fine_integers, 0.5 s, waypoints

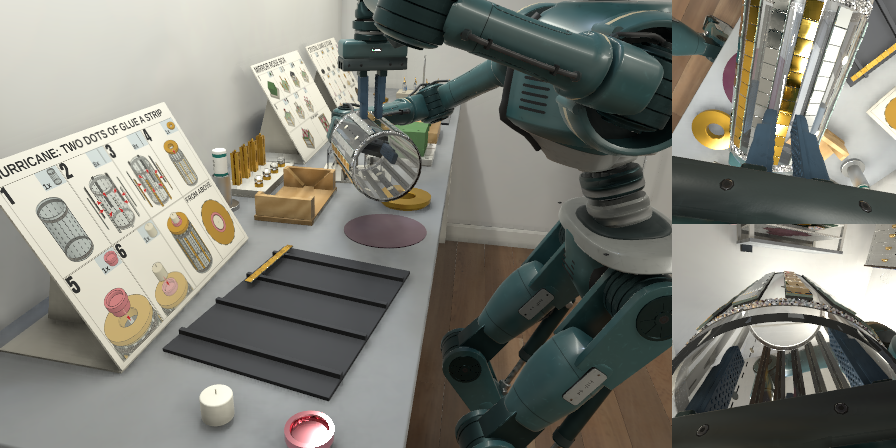R 388 -23 186, -25 97 -1, -92 -24 -32, 82. L 388 -19 258, 0 0 -100, 97 25 0, 15. Base. Camera 397 949 459, 5 -92 -40, -100 -5 0
38839,-2252,18631,-15038,8193,11524,8205,38751,-1888,25833,19185,24875,-65,1544,0,0,0

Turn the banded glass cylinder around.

38869,-2192,18845,-14982,7891,11355,11000,40984,992,27509,14179,27773,935,1941,-11,51,0
